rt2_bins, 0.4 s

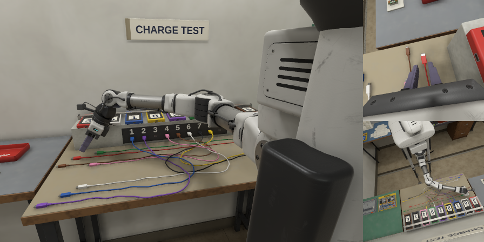R 859 347 52, 9 57 -82, 99 -15 0, 25. Base. Camera 54 271 410, 87 -36 -33, -38 -92 0

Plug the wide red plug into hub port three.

0 130 136 117 128 128 126 197 128 128 128
